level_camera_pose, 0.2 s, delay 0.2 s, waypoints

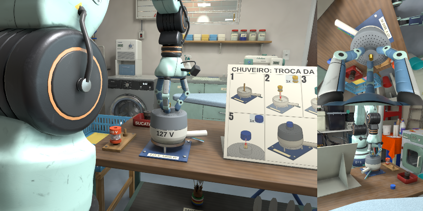R 37 145 649, 0 100 0, -97 0 -24, 32, tips 0 -22 147, 22 13 147, -20 12 146. Base. Camera 1079, 0 21 98, 100 -2 0
R509536412500600500403500476032t500500500i500500500m500500500 B500500500

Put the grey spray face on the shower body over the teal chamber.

R509529412500600501403501476054t500488500i509505500m490505500
